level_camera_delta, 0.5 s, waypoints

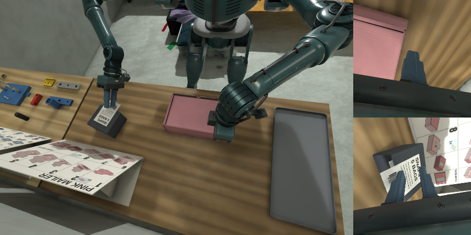R -381 584 355, -29 62 -73, -23 -78 -57, 26. L 51 540 191, -13 99 1, -20 -2 -98, 0. Base. Camera 702, -14 90 42, 99 16 0

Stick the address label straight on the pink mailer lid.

R500500500500500500500 L500500500 B471534452
